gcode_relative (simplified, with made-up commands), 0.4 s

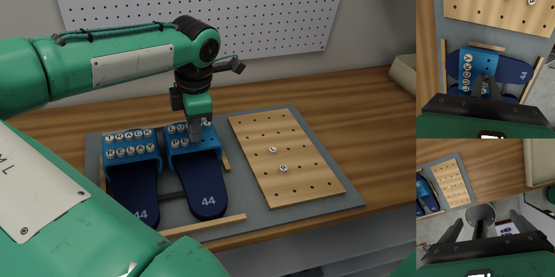R 488 -185 399, 0 0 -100, 0 -100 0, 110. L 568 246 107, 0 0 -100, -100 -10 0, 15. Camera 75 304 565, 71 -13 -69, -15 -99 3

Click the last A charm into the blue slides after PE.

T2 G91 G1 X-0.7 Y0.0 Z-10.2 A0.0 B0.0 C0.0 S0.3
